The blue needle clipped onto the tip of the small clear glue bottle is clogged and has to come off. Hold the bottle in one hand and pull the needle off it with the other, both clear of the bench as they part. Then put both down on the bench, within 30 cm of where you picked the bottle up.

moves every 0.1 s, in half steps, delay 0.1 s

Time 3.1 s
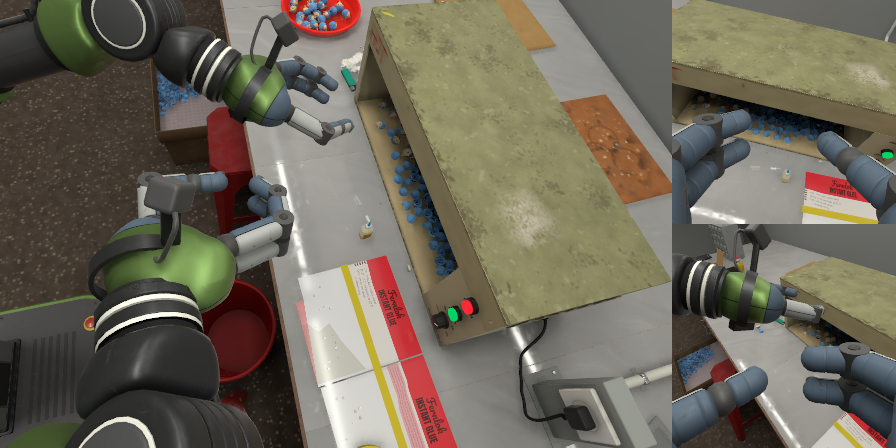C565 R486573295530534589595500468021t500481627i512519630m488519630e404580223 L511593336581549532539496408049t500533645i512468647m488468647e374583324

R465412510531490490500 L533454480515508476500
R471434506524492491500 L525466485511506481500
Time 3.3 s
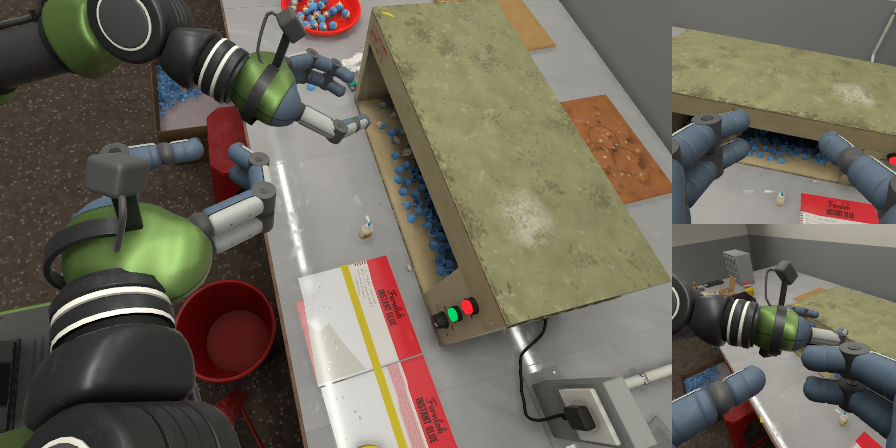C565 R482564297529523593595500470023t500479629i512519630m488519630e403581223 L515587334586540532536498407050t500534645i512467647m488467647e376582324

R480458504 L515476491
R488478503508498497500
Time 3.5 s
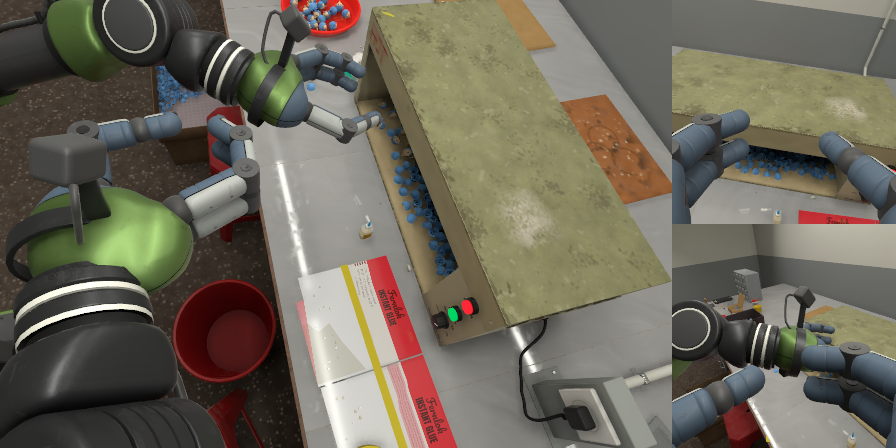C565 R481559297528517595596500472024t500479629i512520630m488520630e403581223 L517585333588535532534499406050t500534645i512467647m488467647e377581323

R493490501
hold
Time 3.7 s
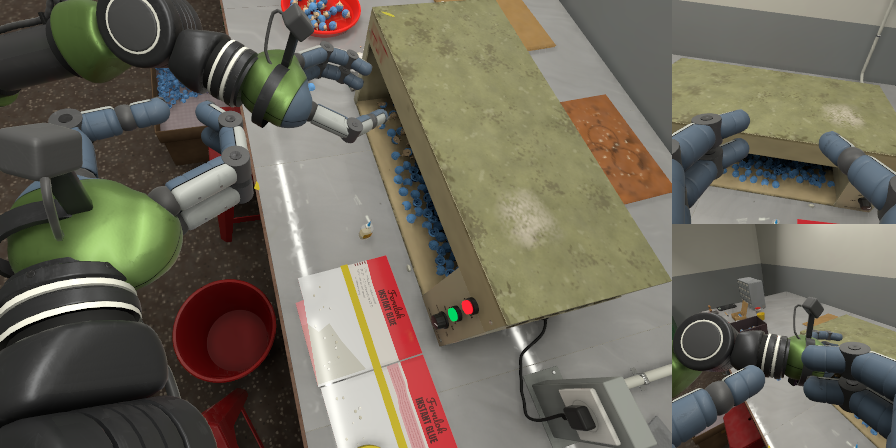C565 R479555298527513596596500473024t500479629i512520630m488520630e403581223 L519583332590531531533500406050t500534645i512467647m488467647e377580323

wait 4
R496498500 L495498497
L494496499
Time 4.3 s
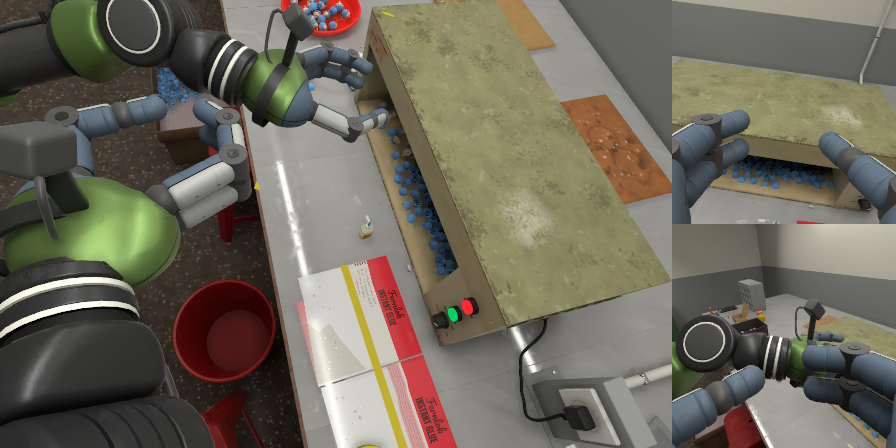C565 R479555298527512596596500473024t500479629i512520630m488520630e402581223 L519583332590531531533500406050t500534645i512467647m488467647e377580323

hold
R496496500
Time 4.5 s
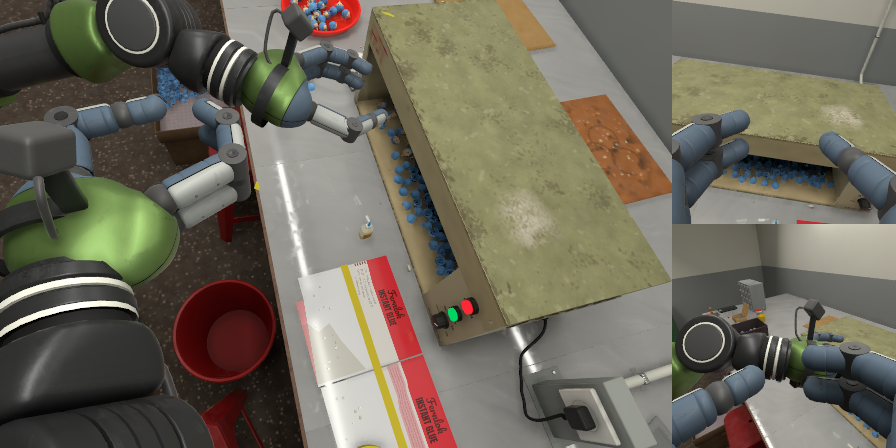C565 R479555298527512596596500473024t500479629i512520630m488520630e402582223 L518583332590531531533500406050t500534645i512467647m488467647e377580323

hold
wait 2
R496500500 L496500498
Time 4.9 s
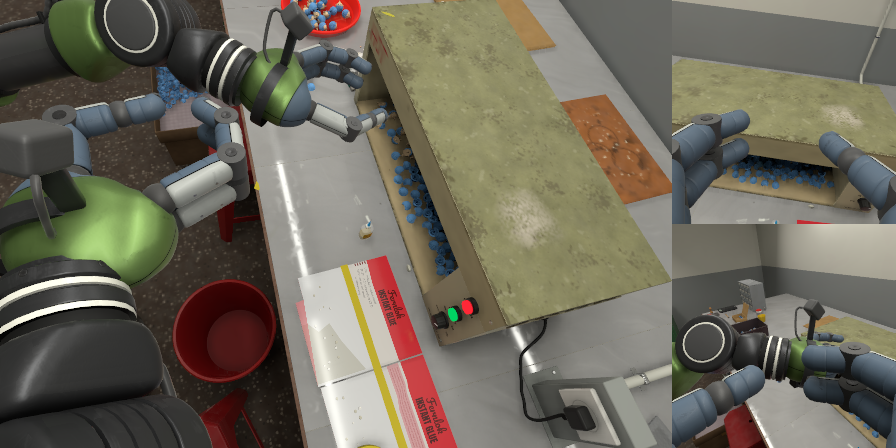C565 R479555298527512596596500473024t500479629i512520630m488520630e402582223 L518583332590531531533500406050t500534645i512467647m488467647e377580323

R496504500 L496504498
R496512500e504510502 L496512498e504510500
R498520499e504520502 L498520499e504518502
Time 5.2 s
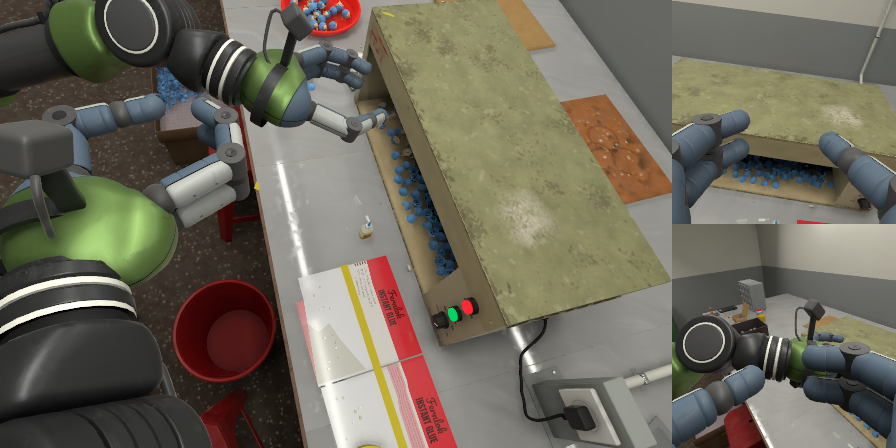C565 R479555298527512596596500473024t500479629i512520630m488520630e402582223 L518583332590531531533500406050t500534645i512467647m488467647e377581323

R498530499e506530501 L497528501e505530503
R498536499e506536501 L497536501e505536503
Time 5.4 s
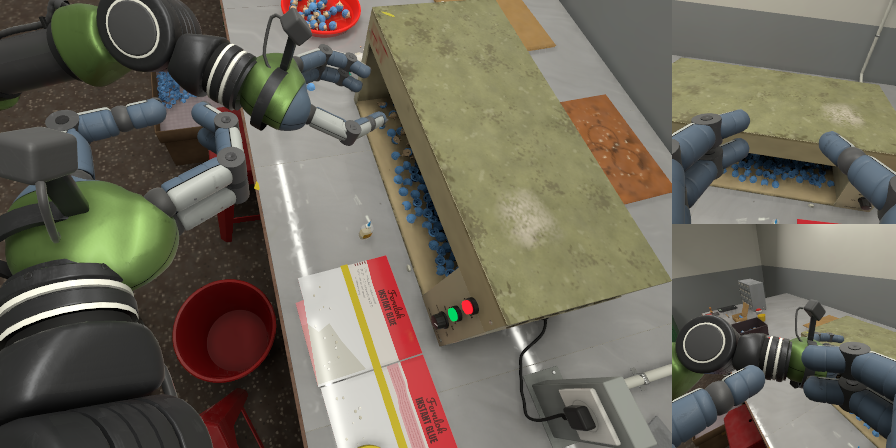C565 R478557298527512596596500473024t500479629i512520630m488520630e402583223 L518585332590531531533500406050t500534645i512467647m488467647e377582323

R497546501e504544502 L497544501e504544502
R497552501e504550502 L497552501e504550502
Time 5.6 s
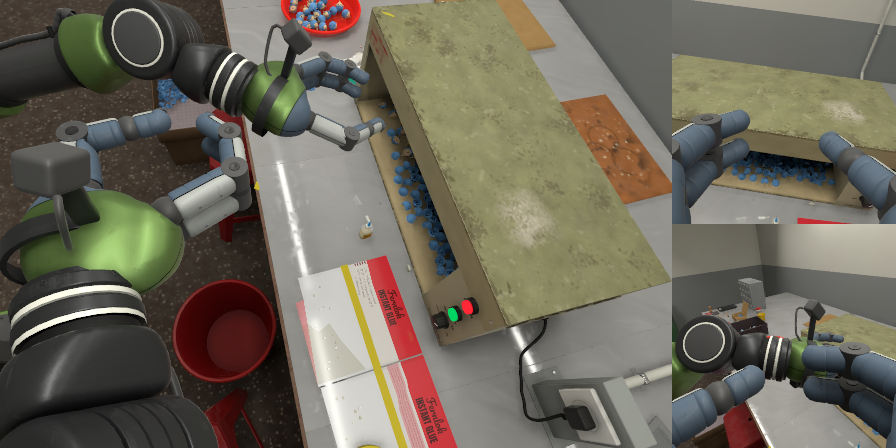C565 R479560298527512596596500473024t500479629i512520630m488520630e402586223 L518587332590531531533500406050t500534645i512467647m488467647e377585323

R497560501e502556501 L496560498e504554502
R496568500e500558500 L496566498e502556501
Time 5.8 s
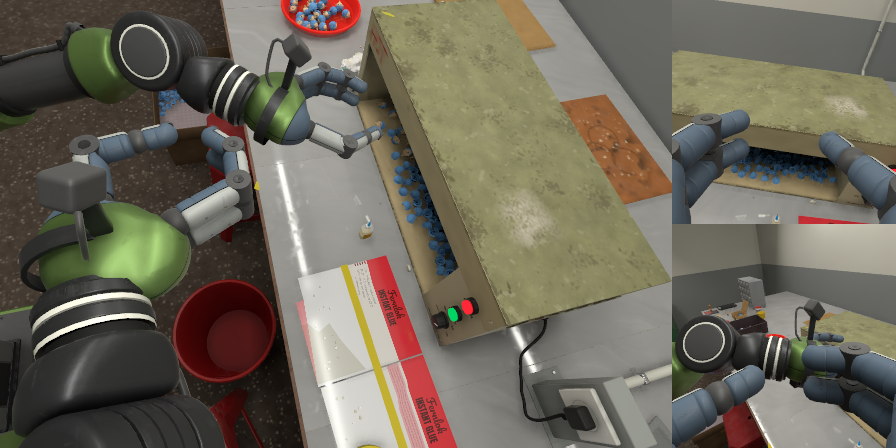C565 R479564298527512596596500473024t500479629i512520630m488520630e402590223 L518592332590531531533500406050t500534645i512467647m488467647e377589323

R496566500e500558500 L496566498e502554501
R498560499e502554501 L497560501e504552502
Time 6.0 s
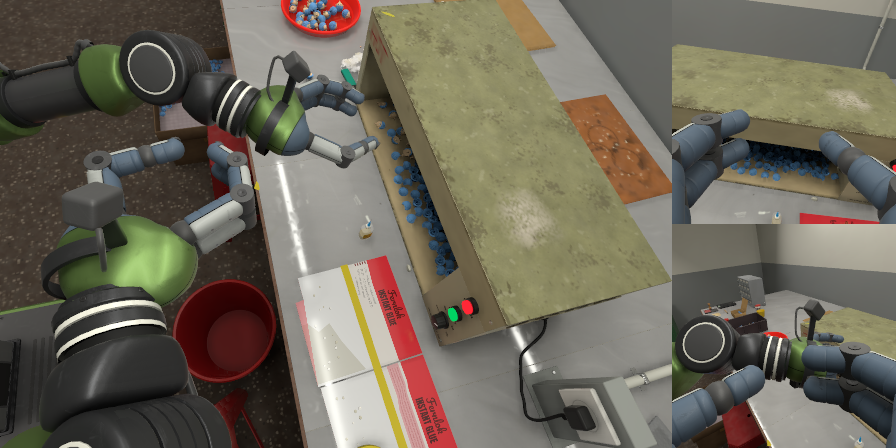C565 R479569298527512596596500473024t500479629i512520630m488520630e402595223 L518597332590531531533500406050t500534645i512467647m488467647e377594323

R498554499e504552502 L497554501e504552502
R498554499e504552500 L497552501e504552502
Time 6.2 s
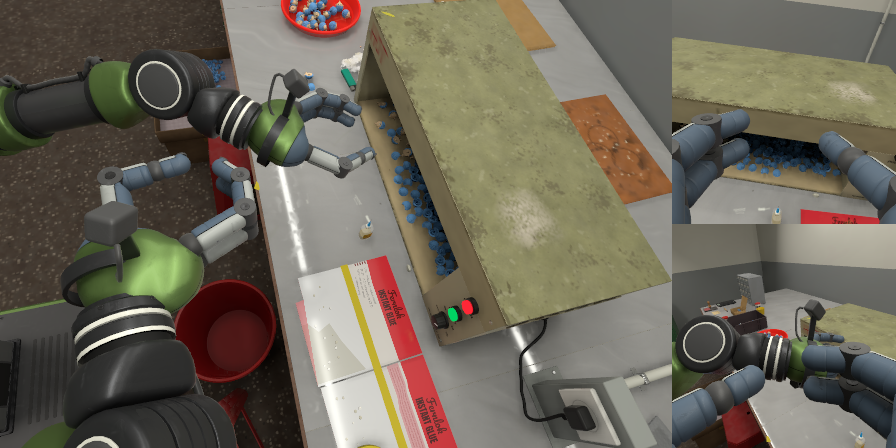C565 R479574298527512596596500473024t500479629i512520630m488520630e402600223 L518602332590531531533500406050t500534645i512467647m488467647e377599323

R497554501e504554502 L497554501e504552502
R497556501e504554502 L497554501e504552502
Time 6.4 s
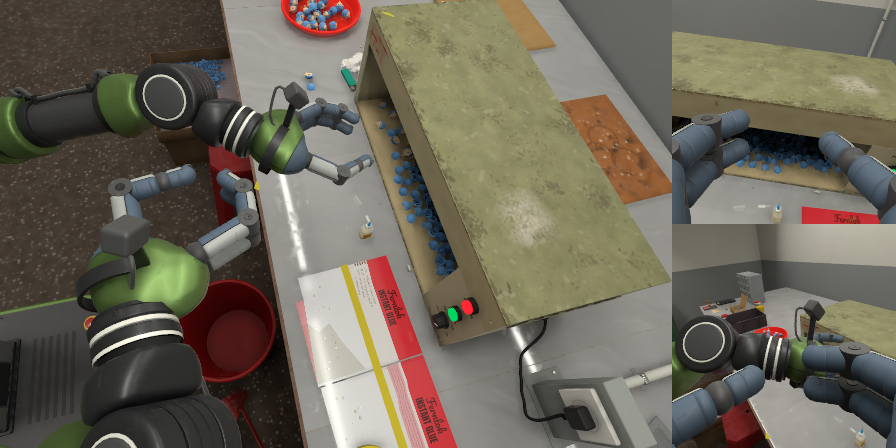C565 R479578298527512596596500473024t500479629i512520630m488520630e402604223 L518606332590531531533500406050t500534645i512467647m488467647e377603323

R497556501e502554501 L498556499e504554502
R496558500e502556501 L498558499e504554502
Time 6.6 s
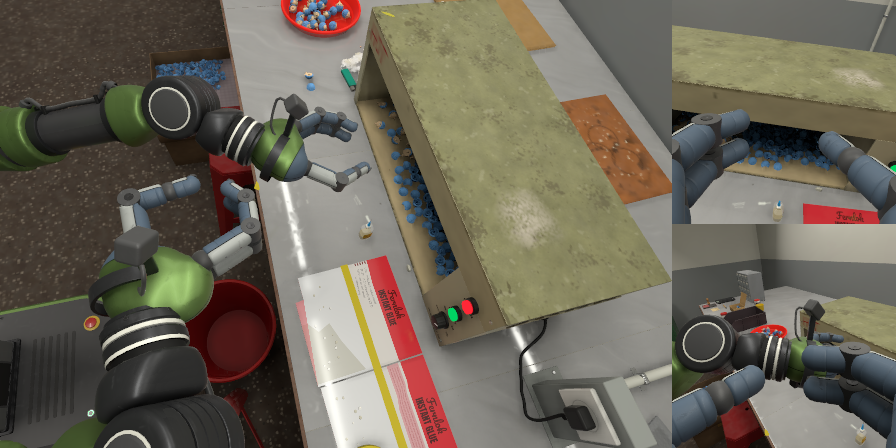C565 R479584298527512596596500473024t500479629i512520630m488520630e402609223 L518611332590531531533500406050t500534645i512467647m488467647e377608323

R496556498e504554502 L496556498e504554502
R496554498e504554502 L496552500e504554502
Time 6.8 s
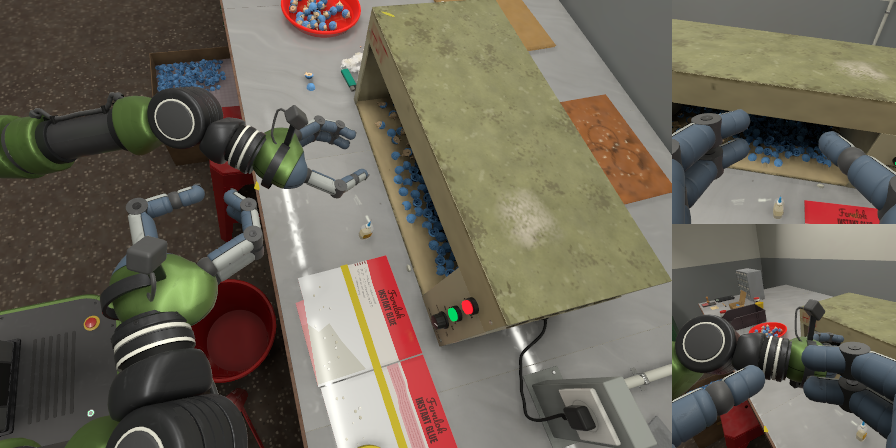C565 R479588298527512596596500473024t500479629i512520630m488520630e402614223 L518616332590531531533500406050t500534645i512467647m488467647e377612323

R498554499e504554502 L496554500e504554502
R497554501e504554502 L497554501e504554502
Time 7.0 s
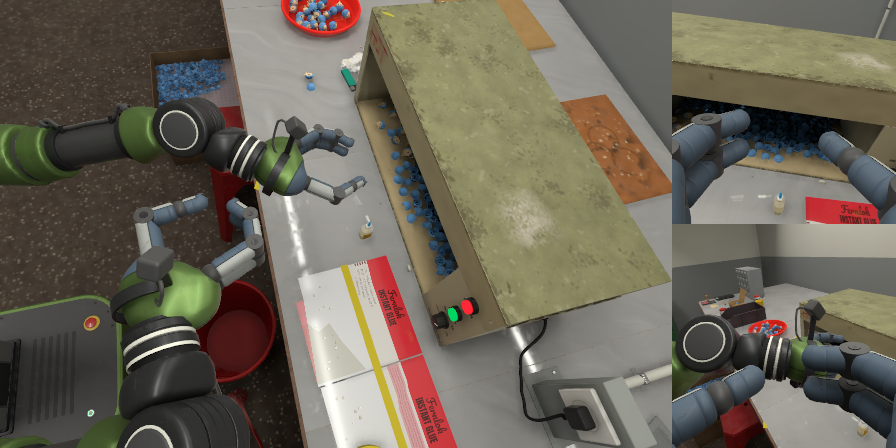C565 R479592298527512596596500473024t500479629i512520630m488520630e402618223 L518620332590531531533500406050t500534645i512467647m488467647e377617323

R497556501e504554502 L497558501e504554502
R497556501e504554502 L498556499e504552502
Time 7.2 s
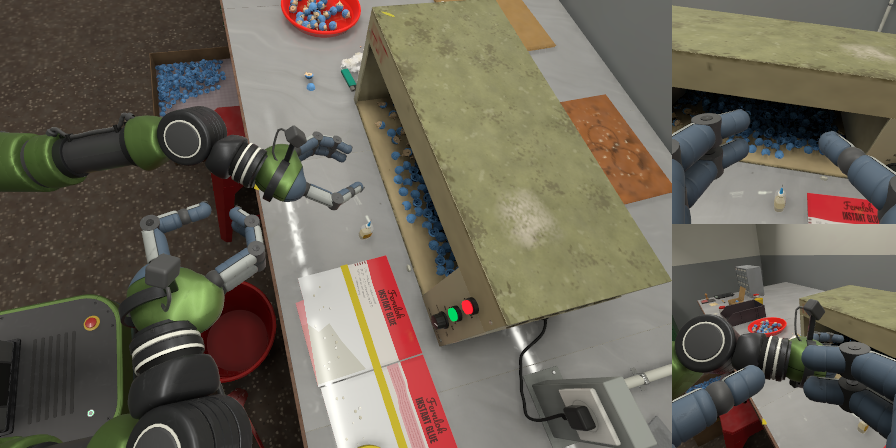C565 R479596298527512596596500473024t500479629i512520630m488520630e402623223 L518624332590531531533500406050t500534645i512467647m488467647e377622323

R497554501e502554501 L498554499e504552502
R498554499e504554502 L498552499e504552502
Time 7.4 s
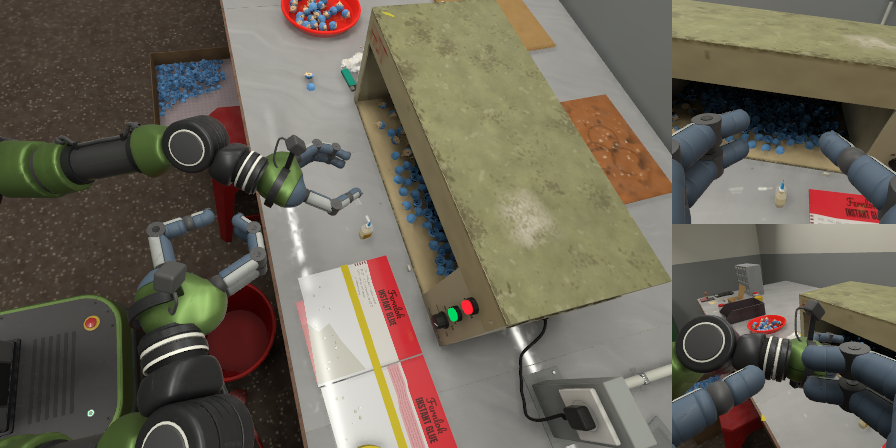C565 R479601298527512596596500473024t500479629i512520630m488520630e402627223 L518629332590531531533500406050t500534645i512467647m488467647e377626323

R496556498e502554501 L498554499e504554502
R496554498e504554502 L497554501e504554502
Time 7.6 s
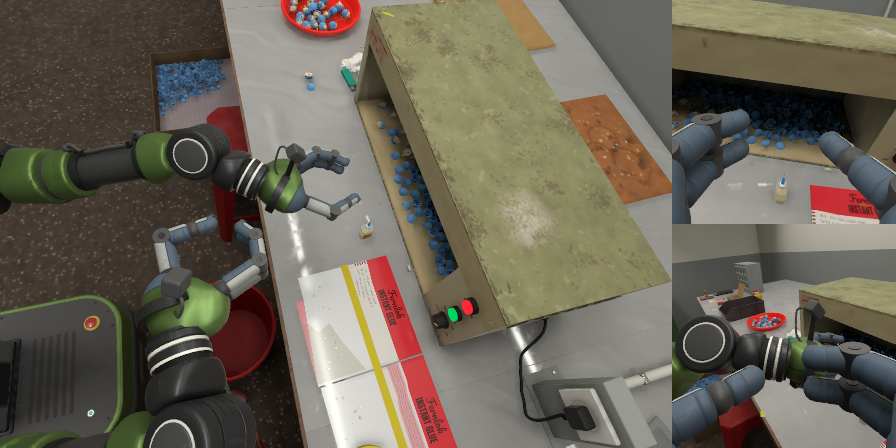C565 R479607298527512596596500473024t500479629i512520630m488520630e402632223 L518635332590531531533500406050t500534645i512467647m488467647e377631323

R497556501e502554501 L497556501e502554501
R497554501e504554502 L497554501e502554501
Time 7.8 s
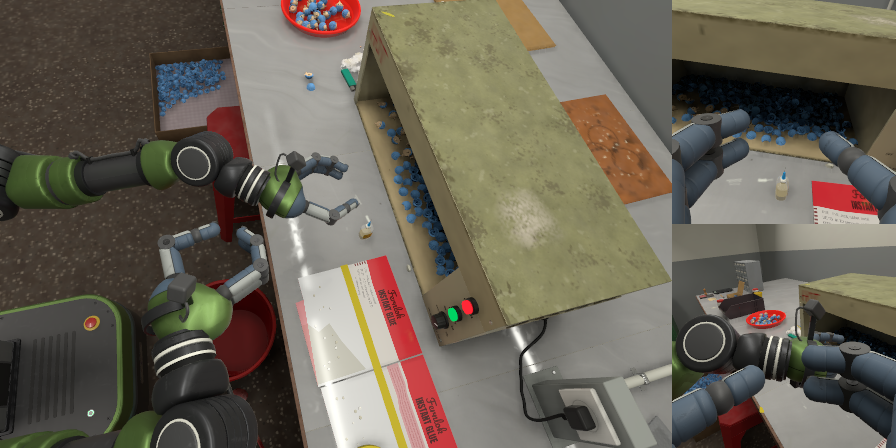C565 R479611298527512596596500473024t500479629i512520630m488520630e402637223 L518639332590531531533500406050t500534645i512467647m488467647e377635323

R497556501e502554501 L496556500e502554501
R498554499e502554501 L496554498e502554501
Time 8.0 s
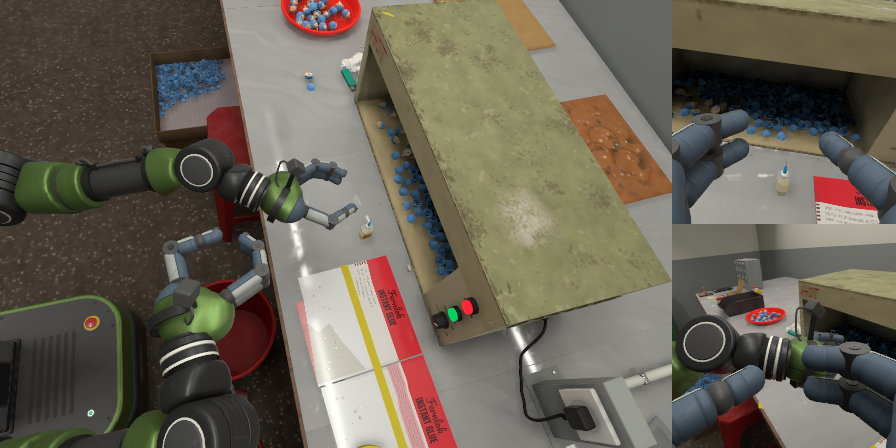C565 R479616298527512596596500473024t500479629i512520630m488520630e402641223 L518644332590531531533500406050t500534645i512467647m488467647e377640323

R498556499e502554501 L496554498e502554501
R498556499e502554501 L498554499e504554502
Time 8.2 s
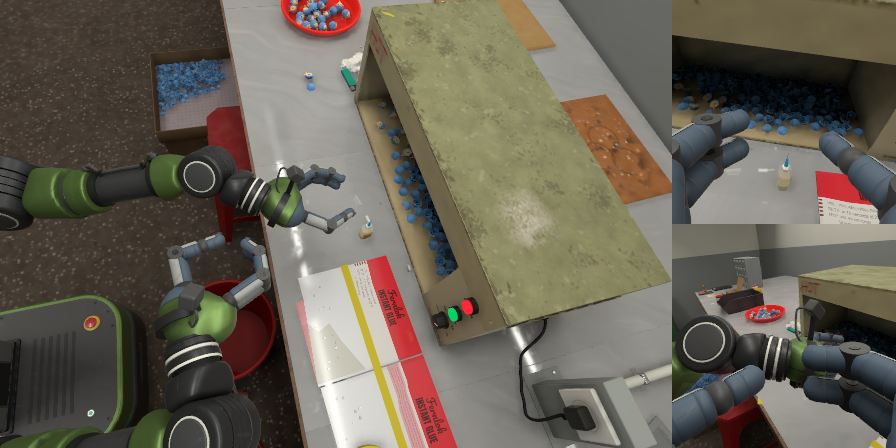C565 R479619298527512596596500473024t500479629i512520630m488520630e402646223 L518647332590531531533500406050t500534645i512467647m488467647e377644323

R497556501e502554501 L498556499e504554502
R497554501e502554501 L497554501e504554502
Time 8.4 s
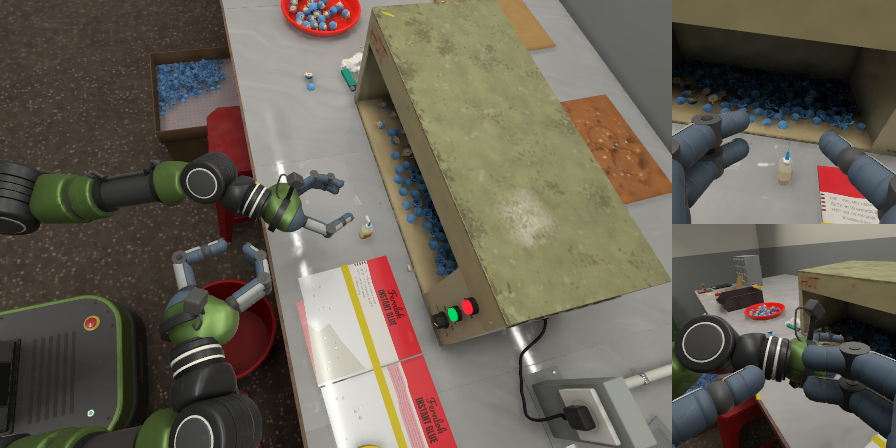C565 R479625298527512596596500473024t500479629i512520630m488520630e402650223 L518653332590531531533500406050t500534645i512467647m488467647e377649323

R497552501e504554502 L497552501e504554502
R498554499e504554502 L497554501e504554502
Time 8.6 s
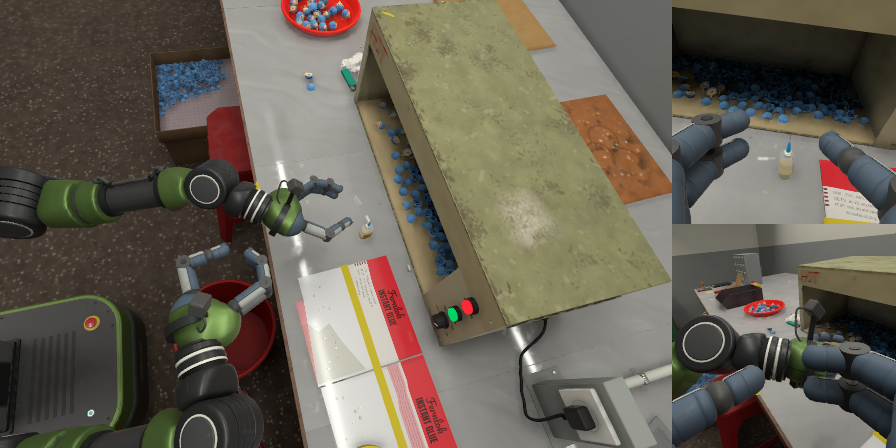C565 R479628298527512596596500473024t500479629i512520630m488520630e402655223 L518656332590531531533500406050t500534645i512467647m488467647e377654323

R498554499e502554501 L498554499e504554502
R498554499e502554501 L498554499e504554502
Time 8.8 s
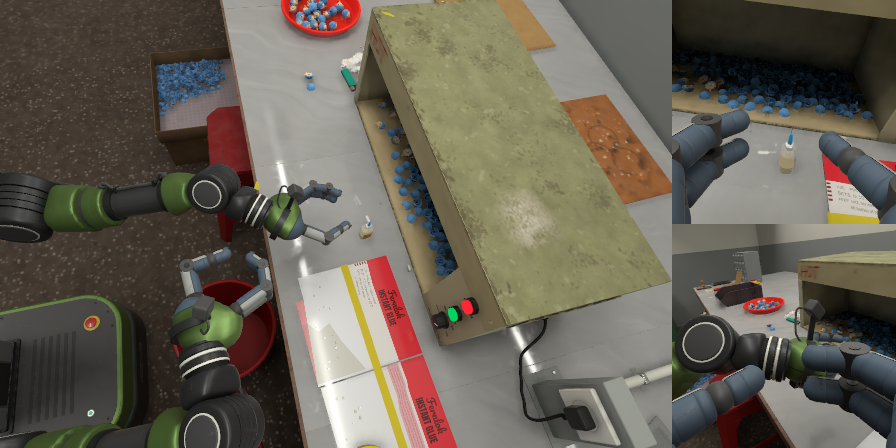C565 R479634298527512596596500473024t500479629i512520630m488520630e402659223 L518662332590531531533500406050t500534645i512467647m488467647e377658323

R498556499e502556501 L498556499e504554502
R497558501e502556501 L497556501e502556501
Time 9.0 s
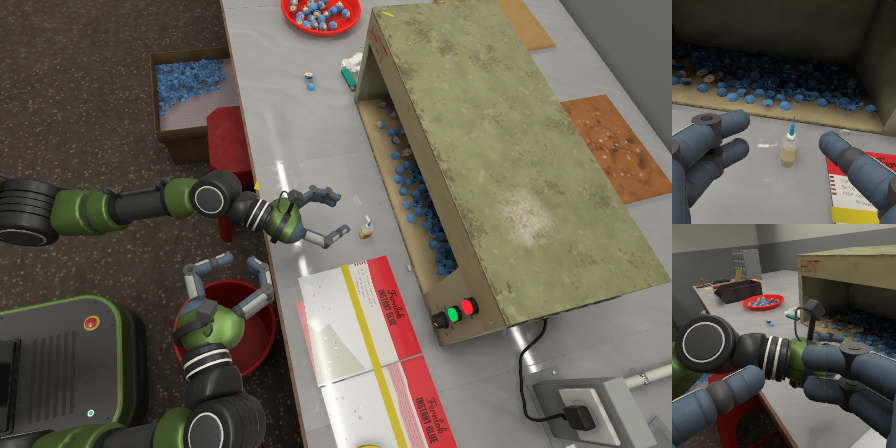C565 R479639298527512596596500473024t500479629i512520630m488520630e402664223 L518666332590531531533500406050t500534645i512467647m488467647e377663323

R497558501e502556501 L497556501e502556501
R497554501e502556501 L497554501e504554502
